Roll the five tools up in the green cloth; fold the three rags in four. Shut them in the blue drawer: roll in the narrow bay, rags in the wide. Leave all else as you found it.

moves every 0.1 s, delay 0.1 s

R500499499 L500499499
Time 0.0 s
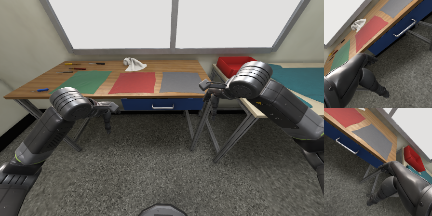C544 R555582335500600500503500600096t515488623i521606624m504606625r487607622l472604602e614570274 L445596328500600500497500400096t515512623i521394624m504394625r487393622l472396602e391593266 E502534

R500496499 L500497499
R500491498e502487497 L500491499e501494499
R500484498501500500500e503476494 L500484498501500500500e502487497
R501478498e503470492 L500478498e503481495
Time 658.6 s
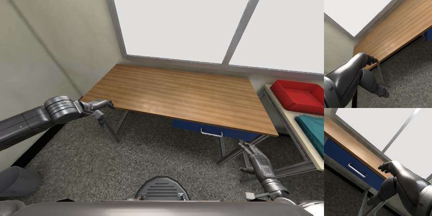C549 R601639289504583556507444583096t515488623i521606624m504606626r488607622l472604602e640548237 L432611332502600508479508403096t515512623i521399626m504394625r487393622l473399604e368564251 E500549

hold
hold
L500500502
hold
L499500502
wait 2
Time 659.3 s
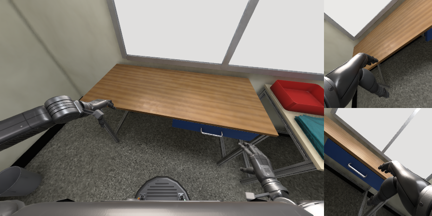C549 R601639289504583556507444583096t515488623i521606624m504606626r488607622l472604602e640548237 L432611332502600508479508403096t515512623i521399626m504394625r487393622l473399604e368564251 E500549

L500500501
hold
hold
hold
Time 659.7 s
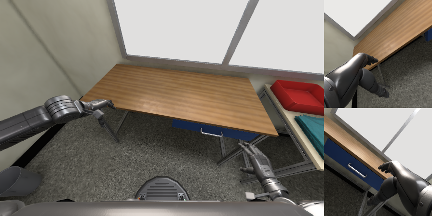C549 R601639289504583556507444583096t515488623i521606624m504606626r488607622l472604602e640548237 L432611332502600508479508403096t515512623i521399626m504394625r487393622l473398604e368564251 E500549

hold
hold
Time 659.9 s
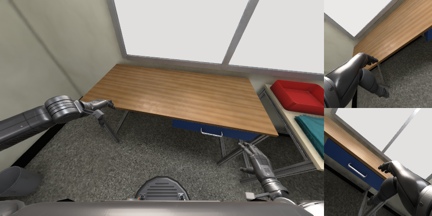C549 R601639289504583556507444583096t515488623i521606624m504606626r488607622l472604602e640548237 L432611332502600508479508403096t515512623i521399626m504394625r487393622l473398604e368564251 E500549

hold
hold
hold
hold
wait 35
done
